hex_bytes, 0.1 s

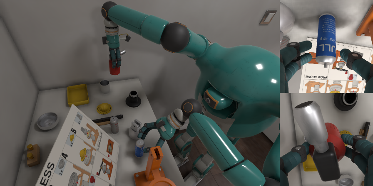R -104 431 684, 1 100 -1, 36 -1 -93, 44, tips 0 -30 145, 12 30 146, -12 31 146. L 52 577 325, -65 74 -16, 23 -1 -97, 45, tips 0 31 145, 12 -31 146, -12 -32 147. Camera 666, 4 68 73, 100 -6 0

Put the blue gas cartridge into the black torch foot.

800800800800800800C568008008008008008008008008007E97FF82B800800800B488007B880680084E80280084E7FE
